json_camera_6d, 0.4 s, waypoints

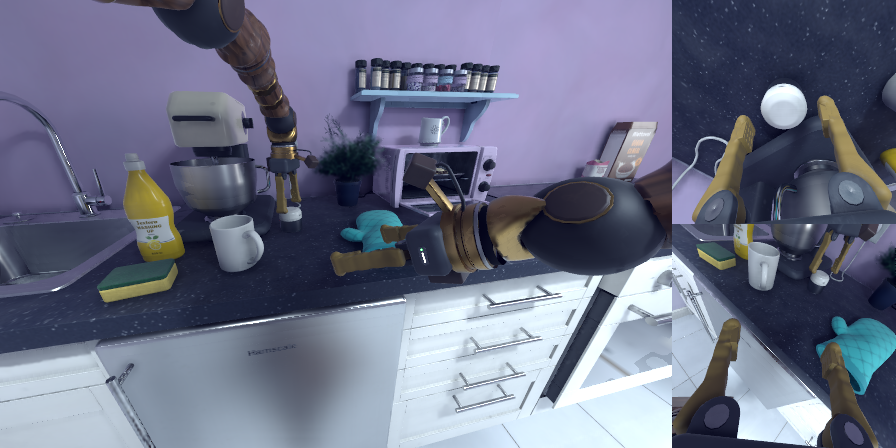R 45 33 321, -66 15 74, 68 -30 67, 100. L -129 -60 618, 1 92 40, -22 39 -89, 80. Camera 257, -1 -93 -38
{"right": {"position": [0.045, 0.033, 0.321], "rotation": [-0.322, -0.942, -0.095, 0.682, -0.300, 0.667], "gripper": 0.100}, "left": {"position": [-0.129, -0.060, 0.618], "rotation": [0.974, 0.080, -0.210, -0.224, 0.395, -0.891], "gripper": 0.080}}

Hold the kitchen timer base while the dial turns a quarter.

{"right": {"position": [0.046, 0.033, 0.322], "rotation": [-0.321, -0.942, -0.095, 0.686, -0.300, 0.663], "gripper": 0.100}, "left": {"position": [-0.129, -0.108, 0.577], "rotation": [0.975, 0.138, -0.172, -0.220, 0.557, -0.801], "gripper": 0.092}}
